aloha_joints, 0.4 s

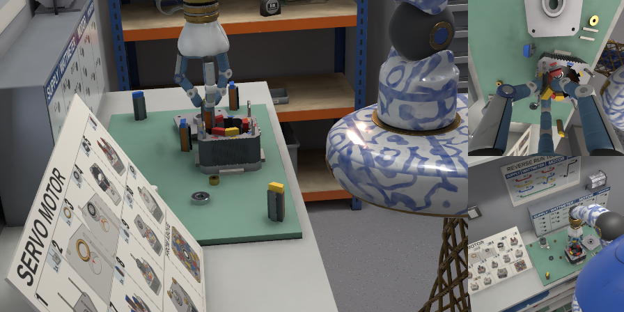R joints -20 13 -25 117 8 50 -168, 442 -11 128, 1 0 -100, -93 36 -1, 16, tips 0 -15 146, 14 8 146, -14 8 146. Torso joints 536. Base. Camera 451 1180 583, -4 -90 -43, -100 7 -5
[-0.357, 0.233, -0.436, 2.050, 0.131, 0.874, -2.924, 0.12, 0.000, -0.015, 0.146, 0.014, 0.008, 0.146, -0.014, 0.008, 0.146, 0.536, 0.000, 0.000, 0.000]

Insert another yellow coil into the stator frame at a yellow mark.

[-0.354, 0.241, -0.433, 2.057, 0.136, 0.860, -2.928, 0.01, 0.000, 0.000, 0.138, -0.005, -0.003, 0.134, 0.006, -0.004, 0.133, 0.536, 0.000, 0.000, 0.000]
